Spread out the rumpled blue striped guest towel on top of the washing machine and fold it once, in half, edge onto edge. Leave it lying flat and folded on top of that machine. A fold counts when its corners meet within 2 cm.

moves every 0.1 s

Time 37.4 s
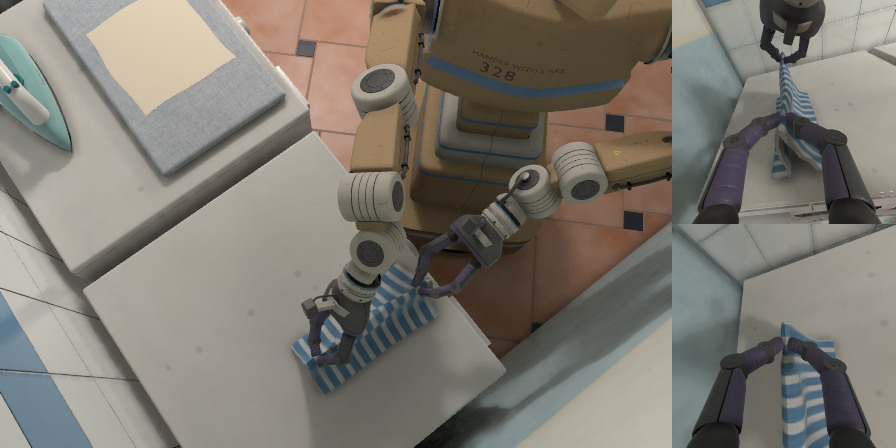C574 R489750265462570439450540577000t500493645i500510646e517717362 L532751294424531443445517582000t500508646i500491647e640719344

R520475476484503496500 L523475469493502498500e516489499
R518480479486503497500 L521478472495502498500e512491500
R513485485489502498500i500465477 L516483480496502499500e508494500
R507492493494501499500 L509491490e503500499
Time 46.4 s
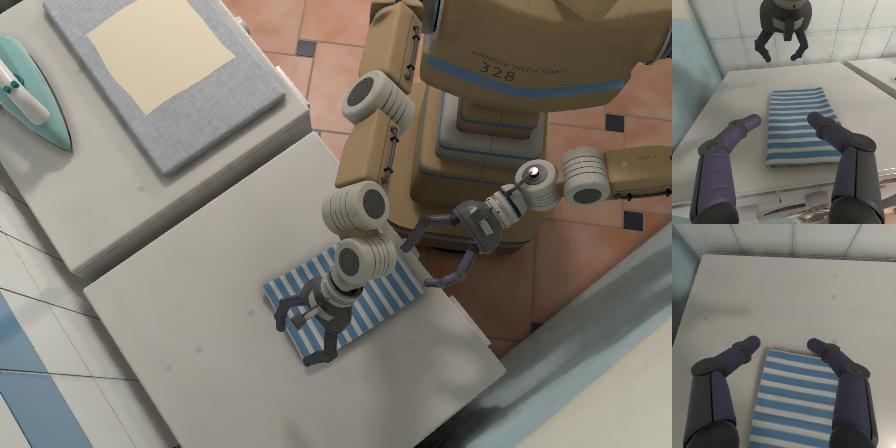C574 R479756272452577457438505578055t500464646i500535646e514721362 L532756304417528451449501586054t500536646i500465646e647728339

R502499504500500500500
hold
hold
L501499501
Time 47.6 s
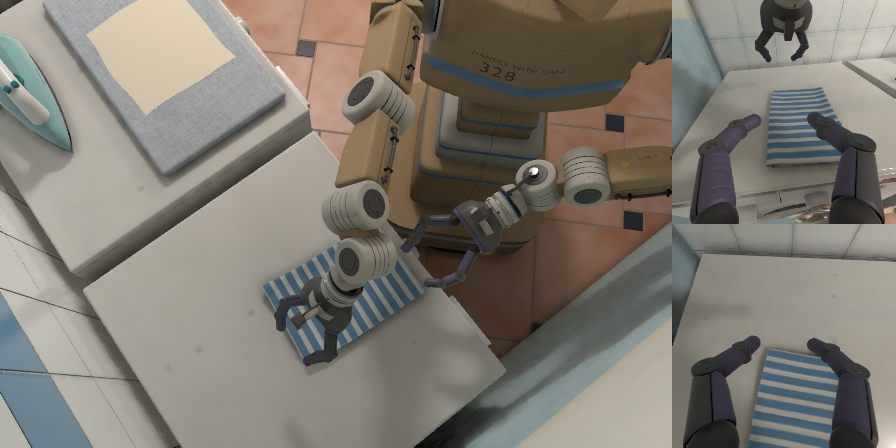C574 R479756272452577457438505578055t500464646i500535646e514721362 L532756304417528451449501586054t500536646i500465646e647728339

done
